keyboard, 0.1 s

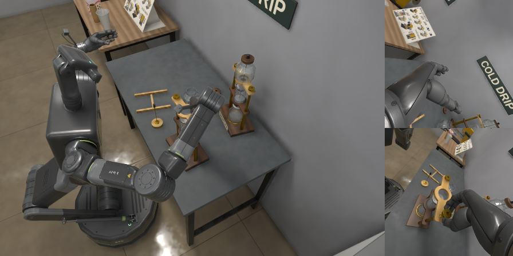R 19 787 656, 1 100 0, -27 1 96, 21, tips 15 28 124, 24 64 126, 6 63 125, -10 43 56, -22 42 51. L -418 770 1176, 99 -12 -8, -9 -7 -99, 96, tips 15 12 123, 21 -106 124, 4 -106 125, -13 -107 122, -28 -104 102. Base. Camera 1138, 0 79 61, 100 0 0

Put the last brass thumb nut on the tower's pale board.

R> x15
